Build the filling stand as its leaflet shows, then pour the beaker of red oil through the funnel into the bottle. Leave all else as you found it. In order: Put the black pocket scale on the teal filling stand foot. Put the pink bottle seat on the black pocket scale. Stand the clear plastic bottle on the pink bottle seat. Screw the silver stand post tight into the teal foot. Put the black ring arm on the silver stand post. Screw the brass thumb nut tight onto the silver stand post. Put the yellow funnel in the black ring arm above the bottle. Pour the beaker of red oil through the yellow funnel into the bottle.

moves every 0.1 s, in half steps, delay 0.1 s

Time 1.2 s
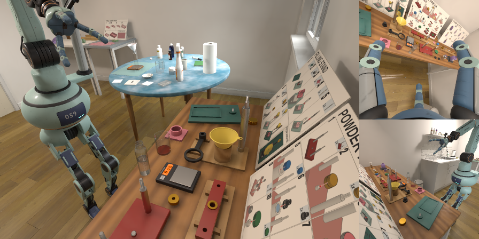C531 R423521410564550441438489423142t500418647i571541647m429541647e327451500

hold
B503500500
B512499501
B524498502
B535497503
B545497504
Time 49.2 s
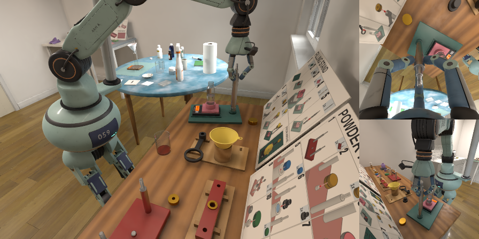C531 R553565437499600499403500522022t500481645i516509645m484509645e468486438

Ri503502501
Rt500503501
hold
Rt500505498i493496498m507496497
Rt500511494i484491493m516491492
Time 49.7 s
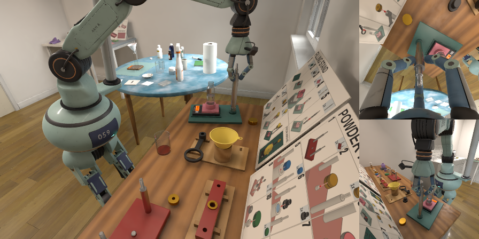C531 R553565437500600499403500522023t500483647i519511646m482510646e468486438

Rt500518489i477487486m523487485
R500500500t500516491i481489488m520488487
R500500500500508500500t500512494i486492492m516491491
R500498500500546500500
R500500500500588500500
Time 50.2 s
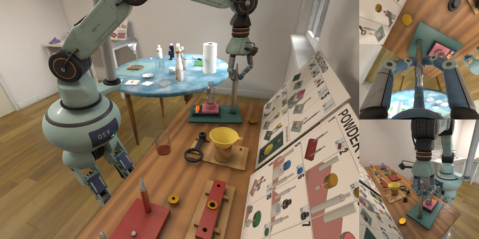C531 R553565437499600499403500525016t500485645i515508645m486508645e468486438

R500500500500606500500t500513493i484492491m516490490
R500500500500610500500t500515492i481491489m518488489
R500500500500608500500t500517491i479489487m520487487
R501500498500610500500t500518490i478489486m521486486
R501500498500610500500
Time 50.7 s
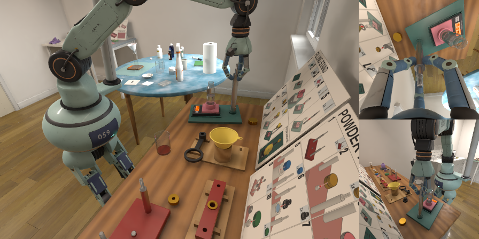C531 R553566437500600500462500593016t500485645i515508645m486508645e468486437

R500500500500610500500
R500500500500610500500
R500500500500610500500
R501500498500612500500
R501500498500610500500
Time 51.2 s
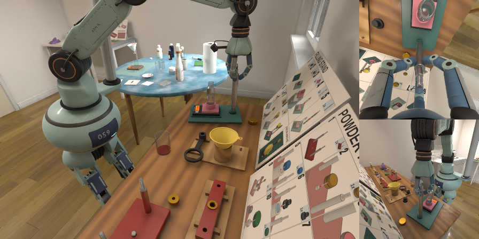C531 R553566437500600500561501579015t500485645i515507645m487508645e468486437

R500500500500610500500
R500500500500610500500
R501500498500610500500
R501500498500610500500
R500500500500608500500
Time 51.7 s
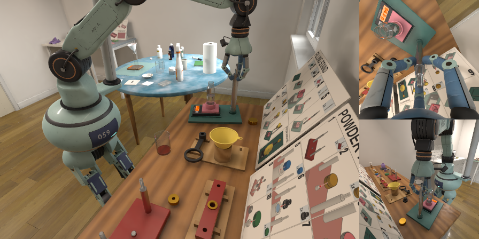C531 R552566437499600500599501487015t500485645i515507645m487508645e468486437

R500500500500612500500i477490486m520486486
R501500498500610500500
R501500498500610500500
R500500500498610499500
R500500500498610499500
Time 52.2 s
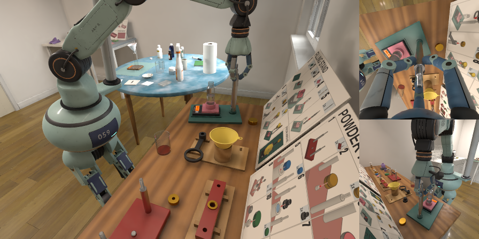C531 R552566437499600500539500408015t500485645i515507645m486508645e468486437

R501500498500610500500
R501500498500612500500
R500500500500610500500
R500500500500608500500
R501500498500610500500m520485486
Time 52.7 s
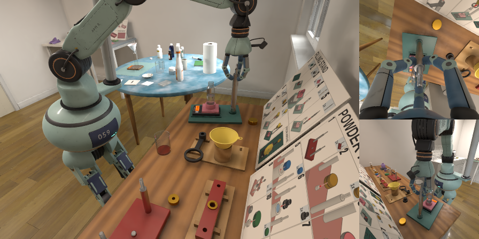C531 R552566437500600500440499420015t500485645i515507645m486508645e468486438

R500500500500602500500
R500500500500564500500
hold
Rt500515492i480491488m517487488
Rt500511494i485494492m513489492
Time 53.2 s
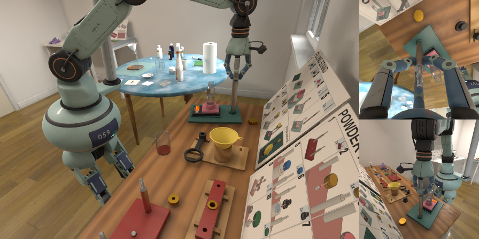C531 R553566437500600500403500478015t500485645i515508645m486507645e468486437

Rt500509496i488495494m510492494
Rt500503498i496498498m504497498
Rt500499500i501500500m500501500
R500500500t500497500i502501500m498502500
Ri502501500
hold
R500500500500494500500
R500500500500454500500t500498500m499501500
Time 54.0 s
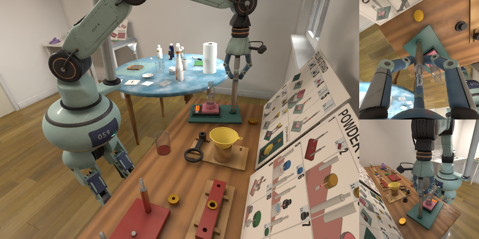C531 R553566437500600500403500477022t500481646i517509645m483509645e468486437

R500500500500412500500i501501501m498501501
R500500500500396500500t500497501i501502501m498501501
R500500500500392500500m498501501
R501500498500390500500i501501501
R501500498500390500500i501501501
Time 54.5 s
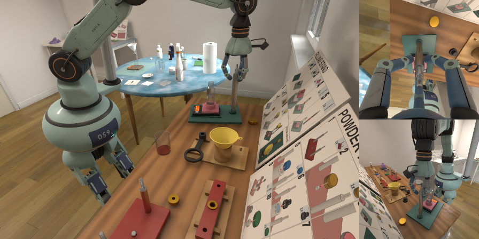C531 R553566437500600500445499417026t500478646i518510646m482510646e468486438

R500500500500392500500m499501500
R500500500500390500500
R500500500500390500500
R500500500500388500500
R500500500500390500500
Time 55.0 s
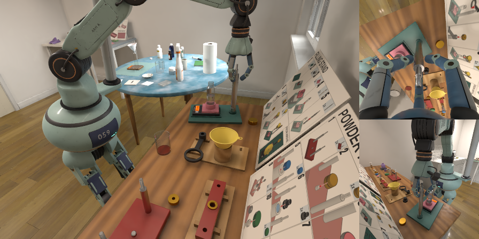C531 R553566437500600499544499410029t500478647i519511647m480511646e468486438

R500500500500392500500
R498500499500390500500
R498500499500390500500
R500500500500388500500
R500500500500390500500
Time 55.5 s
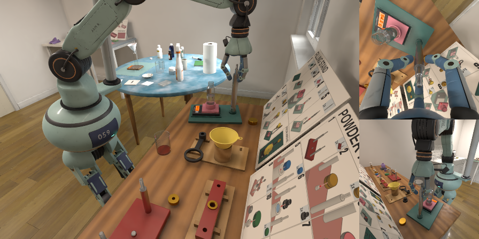C531 R552566437500600499600500493029t500478647i519511647m480511646e468486437

R500500500499392502500
R500500500499392502500
R502500501500392500500
R500500500500392500500
R500500500500390500500
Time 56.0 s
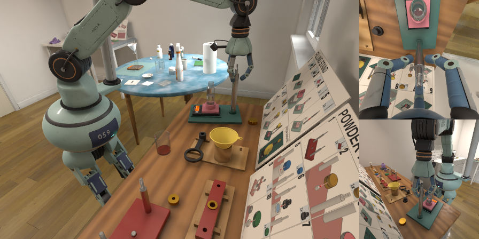C531 R553566437500600500557501582029t500478647i519511647m480511646e468486437

R500500500500390500500
R500500500500388500500
R500500500500392500500
R500500500500390500500
R500500500500390500500
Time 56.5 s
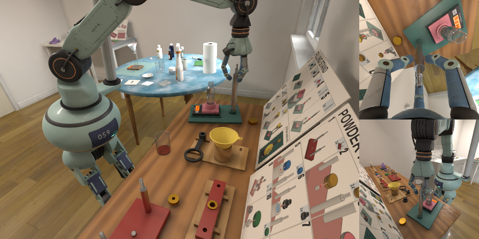C531 R553566437500600500458500591029t500478647i519511647m480511646e468486437

R500500500500392500500
R500500500500398500500
R500500500500438500500
R500500500500476500500
hold
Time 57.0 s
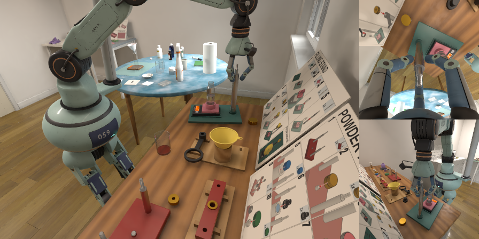C531 R553566437499600499403499524029t500478647i519511647m480511646e468486437

hold
Rt500505500i495497500m504498500
hold
Rt500505500i495497500
Rt500504500i496497500m504498500
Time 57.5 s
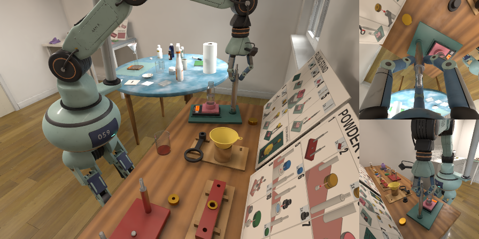C531 R553566437499600499403499522021t500482647i516509647m483510646e468486437

R500500500500508500500t500501500i499499500
R500500500500546500500t500504498i494497497m504498498
R500500500500586500500t500512494i484491491m513492492
R500502500500606500500t500518490i477488485m519488487
R500500500500612500500t500519489i475487483m521486485
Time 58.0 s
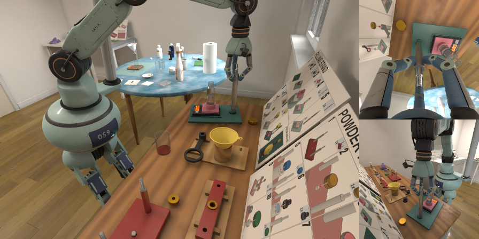C531 R553566437499600500421500562017t500484646i514508647m486509646e468486437

R500500500500610500500t500520489i474486482m523486485
R500498500500612500500i474486482m523486484
R500498500500610500500
R501498498500612500500i473486481m523485484
R501498498500608500500
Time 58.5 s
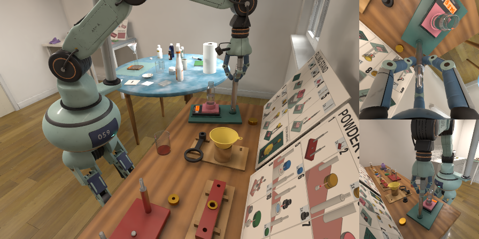C531 R552566437499600500514500599015t500485646i514507646m486509645e468486437

R501498498500608500500
R501498498500610500500
R501498498500612500500
R501498498500612500500
R501498498500610500500
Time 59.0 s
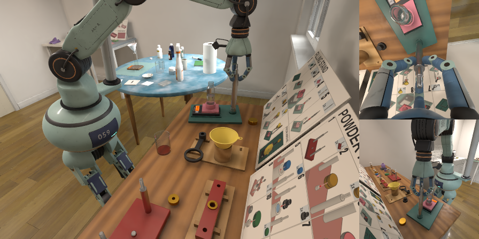C531 R552566437500600500592500538015t500485646i514507646m486509645e468486437

R501498498500610500500
R501498498500610500500
R501498498500612500500
R501498498500610500500
R499498497500612500500
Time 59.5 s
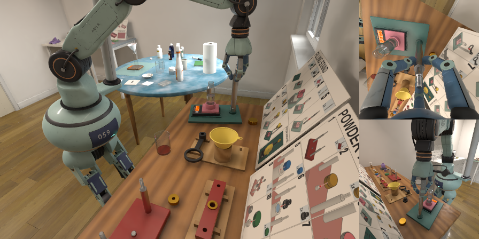C531 R552566437500600500580500440015t500485646i514507646m486508645e468486437

R499498497500610500500
R499498497499612502500
R499498497499612502500
R499500497500608500500
R498498499498608499500
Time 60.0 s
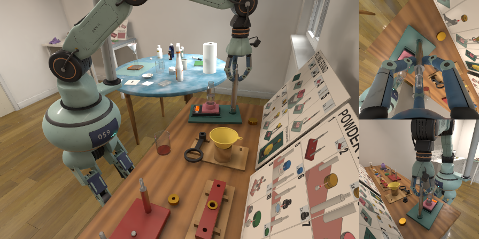C531 R553566437499600500487500401015t500485646i514507646m486508645e468486437

R498498499500610500500
R498500499500608500500
R498498499500610500500
R500498500499604502500
R500498500499564502500i473487482
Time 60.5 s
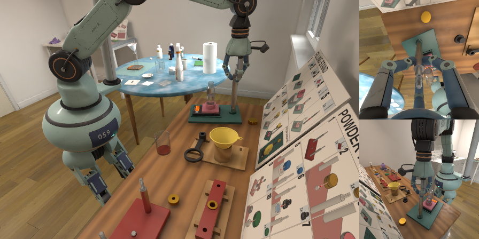C531 R553566437500600500408500460015t500485646i514507646m486508645e468486437

R500498500500522500500
Rt500518491i476489485m520487487
Rt500514493i480491488m516489490
hold
hold
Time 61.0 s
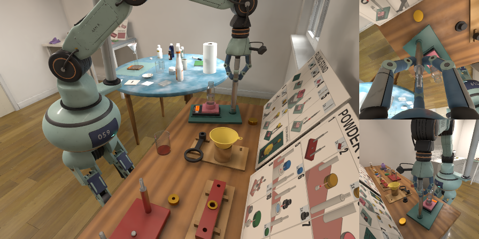C531 R553566437500600500403499478016t500485646i513508646m485508646e468486437

Rm517490490
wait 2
Rt500507497i490495495m509495496
Rt500499500i499500500m500499500
Rt500498500i502501500m498501500
Rt500496500i503502500m497502500
Ri503502499m497502499
Rt500497500
Rt500498500i503501500m499500500
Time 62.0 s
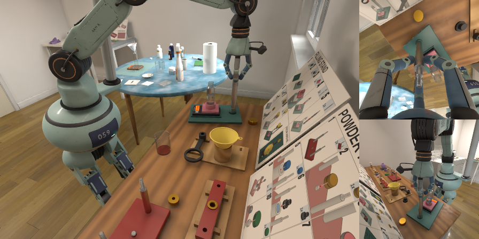C531 R553566437500600500403499477023t500481646i516510647m482510646e468486437

Rt500498500m500500501
R500500500500476500500
R500500500500430500500
R500500500500400500500m500501500
R500500500500392500500
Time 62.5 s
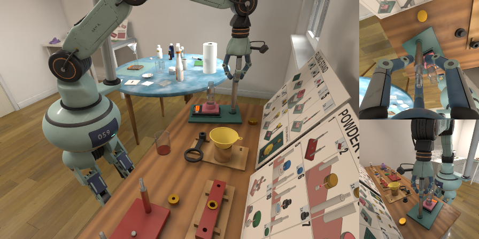C531 R553566437499600500411499455028t500478646i519511646m481510646e468486437

R500500500500390500500
R498500499500390500500
R498500499500390500500
R500500500500392500500
R500500500500390500500
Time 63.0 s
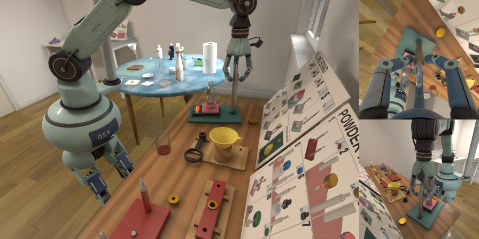C531 R552566437500600499494499400028t500478646i519511646m481511646e468486437

R500500500500388500500
R500498500500392500500
R500498500500392500500
R500500500500392500500
R501500498500390500500
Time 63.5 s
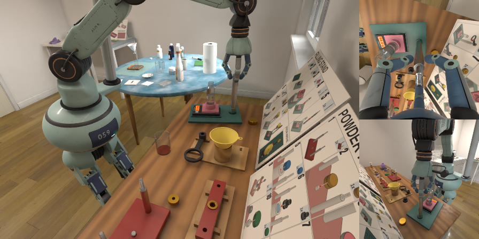C531 R552566437500600499583499444028t500478646i519511646m481511646e468486437

R501500498500390500500
R500500500500390500500
R500500500499390502500
R500500500499390502500
R500500500500392500500
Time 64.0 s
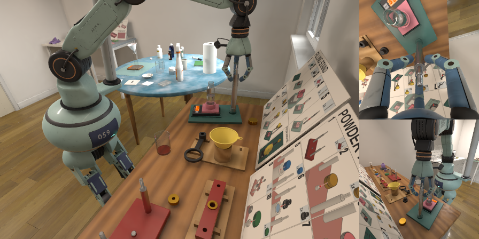C531 R553566437500600499590500544028t500478646i519511646m481511646e468486437

R500500500500392500500
R500500500500390500500
R500500500500388500500
R500500500500388500500
R500500500500392500500
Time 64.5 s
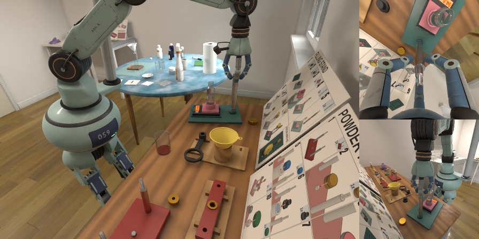C531 R553566437500600500508500600028t500478646i519511646m481511646e468486437

R500500500500390500500
R500500500498388499500
R500500500498390499500
R499500502500390500500
R500500500500416500500
